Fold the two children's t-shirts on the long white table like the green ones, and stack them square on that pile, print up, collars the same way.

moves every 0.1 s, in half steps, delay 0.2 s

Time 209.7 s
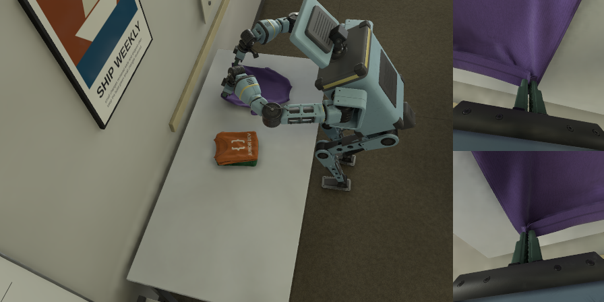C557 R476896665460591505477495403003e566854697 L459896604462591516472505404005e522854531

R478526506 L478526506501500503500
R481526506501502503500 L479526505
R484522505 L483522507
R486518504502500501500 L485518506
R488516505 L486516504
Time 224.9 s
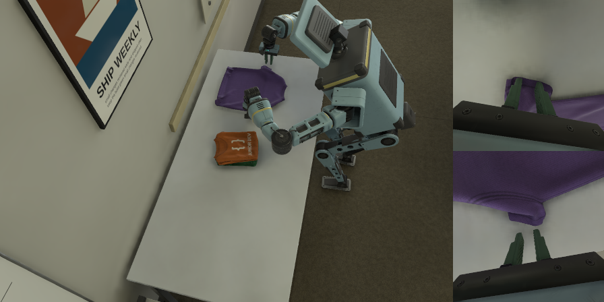C557 R528907674498600496408500539020e589863722 L500910569502600506420498560026e531860496

R499502490499524497500
R499500490499524497500
R497500489500526500500
R496502486500526500500
R497504480501524498500
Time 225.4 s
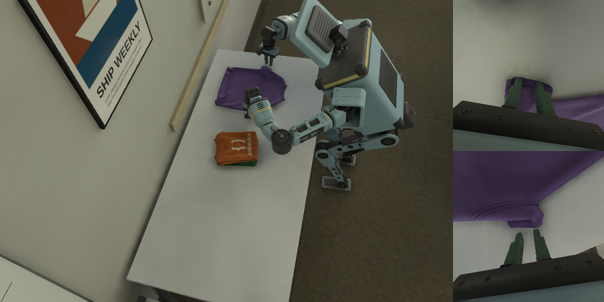C557 R527907672499600497418501557020e587864720 L500910569502600506420498560026e531860496

R494506477504520497500
R495508479503516499500
R496510486502512501500
R498510495
R499510497
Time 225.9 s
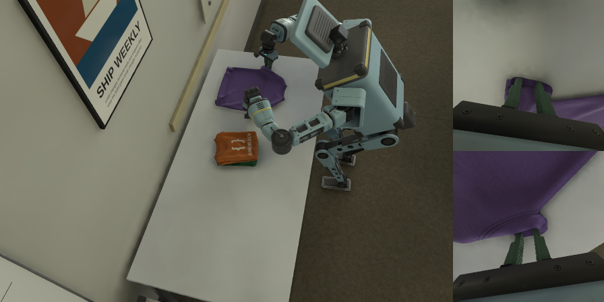C557 R526909667499600499431501572020e584865717 L500910569502600506420498560026e531860496

hold
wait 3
R499502502
R500504500
R500506500
hold
